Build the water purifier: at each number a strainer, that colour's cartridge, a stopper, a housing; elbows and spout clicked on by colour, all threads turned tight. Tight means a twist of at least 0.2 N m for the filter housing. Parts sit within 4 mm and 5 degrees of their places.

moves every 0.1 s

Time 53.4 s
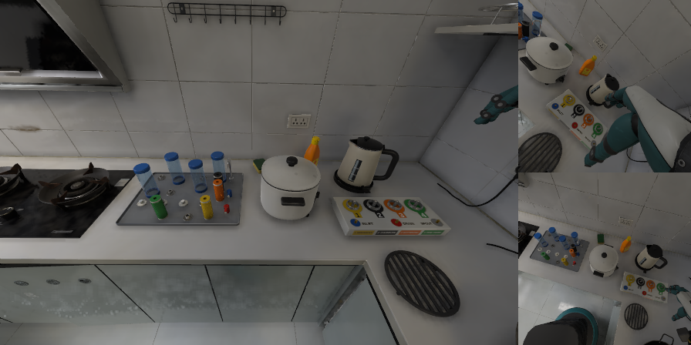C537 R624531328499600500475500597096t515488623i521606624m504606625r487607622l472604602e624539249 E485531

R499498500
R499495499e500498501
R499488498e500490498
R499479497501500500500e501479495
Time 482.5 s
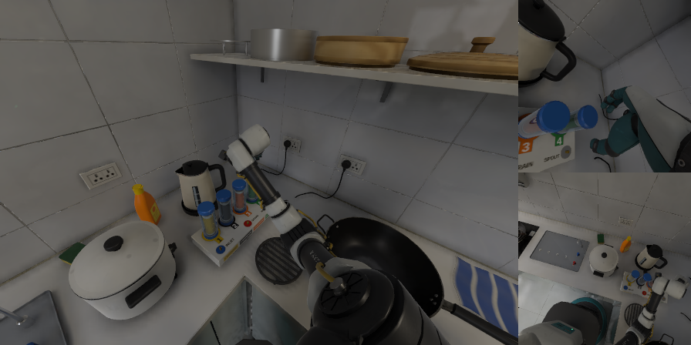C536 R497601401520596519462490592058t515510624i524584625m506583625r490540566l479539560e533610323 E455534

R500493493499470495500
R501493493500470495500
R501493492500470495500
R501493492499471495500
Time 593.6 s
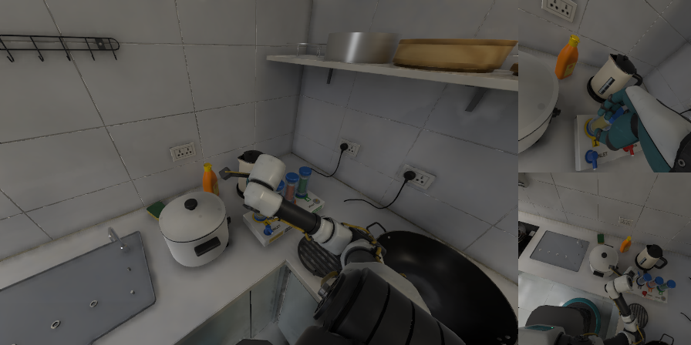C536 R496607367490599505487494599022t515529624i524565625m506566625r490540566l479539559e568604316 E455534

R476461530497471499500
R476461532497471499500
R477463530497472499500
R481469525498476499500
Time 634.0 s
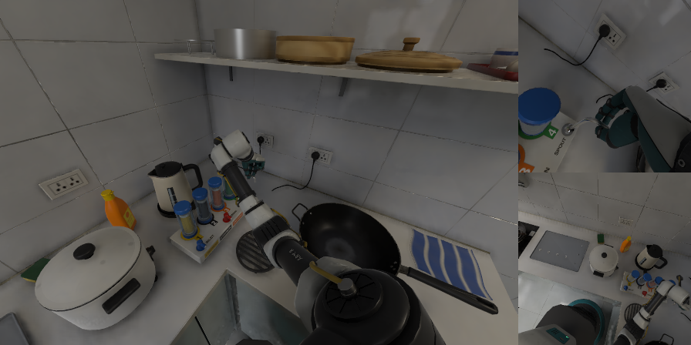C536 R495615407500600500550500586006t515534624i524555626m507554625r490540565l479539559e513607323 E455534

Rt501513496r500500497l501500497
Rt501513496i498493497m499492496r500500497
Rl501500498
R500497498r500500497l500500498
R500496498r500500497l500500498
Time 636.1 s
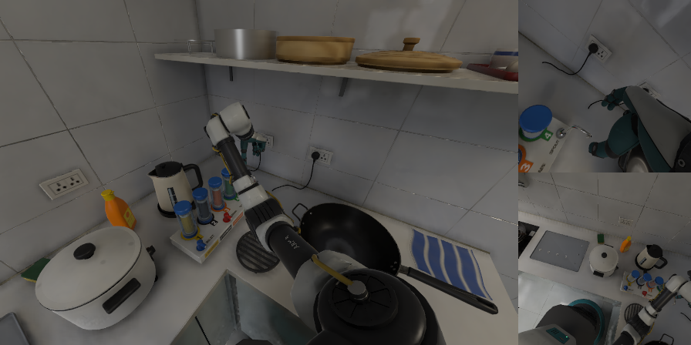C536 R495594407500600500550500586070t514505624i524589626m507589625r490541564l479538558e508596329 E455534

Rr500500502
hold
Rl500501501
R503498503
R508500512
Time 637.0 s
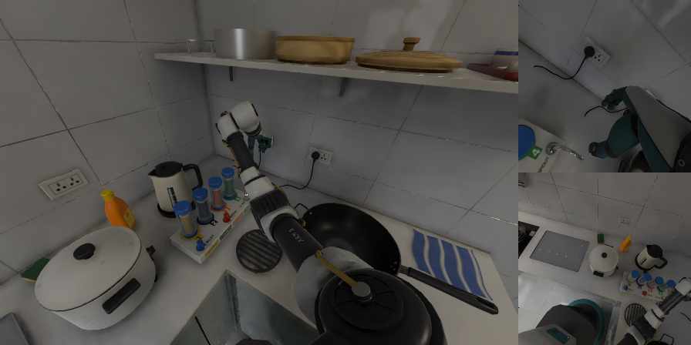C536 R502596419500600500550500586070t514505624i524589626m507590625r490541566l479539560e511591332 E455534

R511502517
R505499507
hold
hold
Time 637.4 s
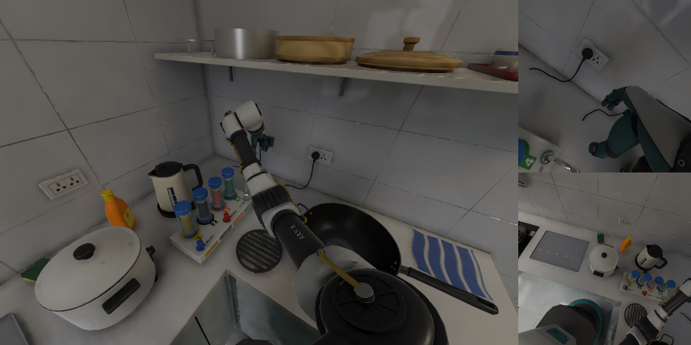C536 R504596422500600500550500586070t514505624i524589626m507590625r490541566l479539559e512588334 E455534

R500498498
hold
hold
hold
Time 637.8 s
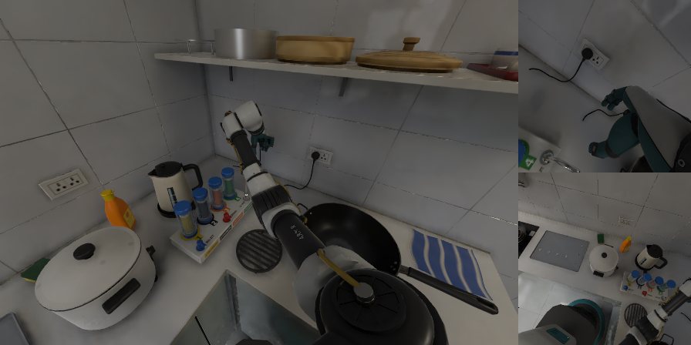C536 R504597422500600500550500586070t514505624i524589626m507590625r490541566l479539559e512588334 E455534

hold
hold
hold
hold
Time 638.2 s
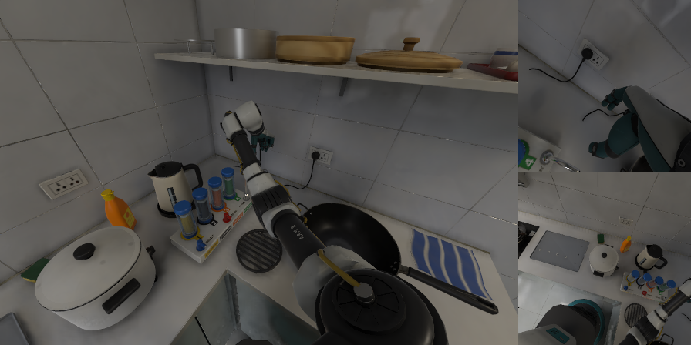C536 R504597422500600500550500586070t514505624i524589626m507590625r490541566l479539559e512588334 E455534

done
